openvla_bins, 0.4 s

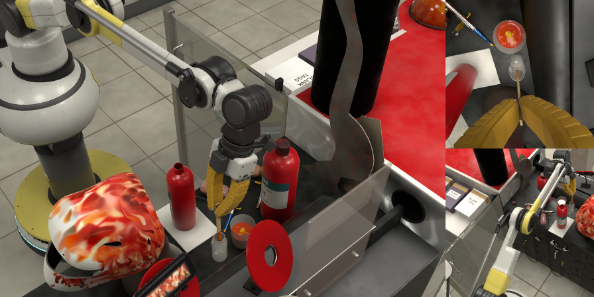R -10 132 1102, -21 80 55, 62 55 -56, 0. Camera 1050, -2 -70 -71

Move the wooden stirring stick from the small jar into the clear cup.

128 103 103 128 128 128 0
